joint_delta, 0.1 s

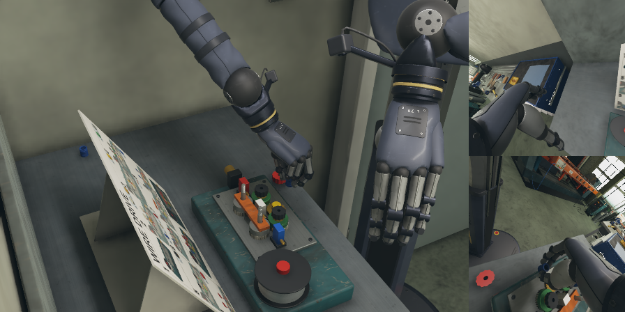R joints 31 86 -97 131 60 -16 -36, 189 -242 985, 0 0 -100, 18 98 0, 12, tips 15 33 124, 24 60 125, 7 60 126, -10 42 59, -21 41 54. L joints 94 7 -94 101 -123 89 -85, 503 -78 1239, 0 0 -100, -100 0 0, 96, tips 15 12 123, 21 -106 124, 4 -106 125, -13 -107 122, -28 -104 102. Torso joints 931. Camera 1074 -126 1739, -76 -20 -62, -26 97 0

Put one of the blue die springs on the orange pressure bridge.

R549535540510626469467488t501506499i500498499m500495498r499501499l500500500
